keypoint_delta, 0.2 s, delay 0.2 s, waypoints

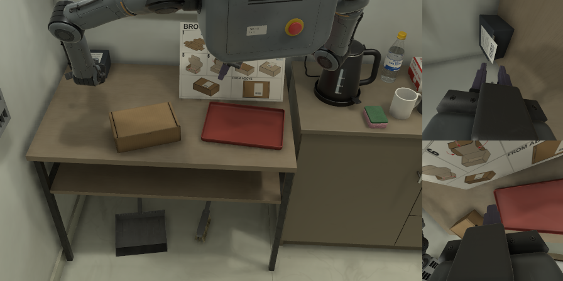R 58 1048 1483, -32 95 7, 92 33 -21, 0. L -461 1082 1566, -32 47 82, -1 87 -50, 28. Base. Camera 1202, 1 68 73, 100 -2 0

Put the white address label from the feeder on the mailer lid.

R500501500501500499501499499 L497518515501501500500500500 B500500500
